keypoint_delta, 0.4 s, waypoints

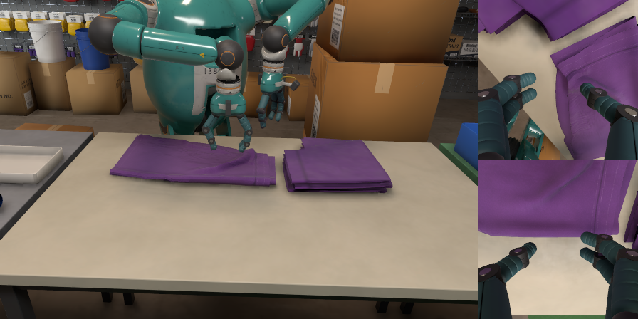R -19 415 897, 0 100 0, 100 0 4, 57, tips 0 -38 145, 12 37 147, -12 37 147. L 101 399 1052, -1 100 0, -52 0 -85, 57, tips 0 38 145, 12 -36 146, -12 -36 146. Base. Camera 533, 1 46 89, 100 -3 0

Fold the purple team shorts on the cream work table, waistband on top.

R523506496495500500504500499t500500500i500500500m500500500 L496505505529499485467500515t500500500i500500500m500500500 B500500500
